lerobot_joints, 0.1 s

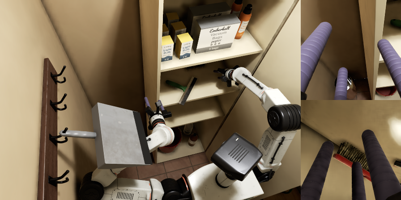R joints 168 1 -8 108 38 -20 61, 706 -290 1256, 72 5 -69, -69 4 -72, 49. L joints 139 73 90 143 38 98 43, 505 229 1381, 95 -1 -32, 0 -100 3, 77. Torso joints 772. Camera -83 365 2333, 54 -12 -83, -24 -97 -1
{"right_j1.pos": 168.5, "right_j2.pos": 1.1, "right_j3.pos": -8.1, "right_j4.pos": 107.6, "right_j5.pos": 37.7, "right_j6.pos": -20.3, "right_j7.pos": 61.2, "right_grip.pos": 43, "left_j1.pos": 138.7, "left_j2.pos": 72.7, "left_j3.pos": 90.0, "left_j4.pos": 142.6, "left_j5.pos": 38.5, "left_j6.pos": 98.4, "left_j7.pos": 42.8, "left_grip.pos": 66, "t1.pos": 772.2}

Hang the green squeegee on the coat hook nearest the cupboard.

{"right_j1.pos": 168.4, "right_j2.pos": 1.1, "right_j3.pos": -8.1, "right_j4.pos": 107.6, "right_j5.pos": 37.7, "right_j6.pos": -20.4, "right_j7.pos": 61.2, "right_grip.pos": 43, "left_j1.pos": 135.4, "left_j2.pos": 68.5, "left_j3.pos": 89.2, "left_j4.pos": 141.8, "left_j5.pos": 39.3, "left_j6.pos": 96.8, "left_j7.pos": 49.8, "left_grip.pos": 42, "t1.pos": 772.2}
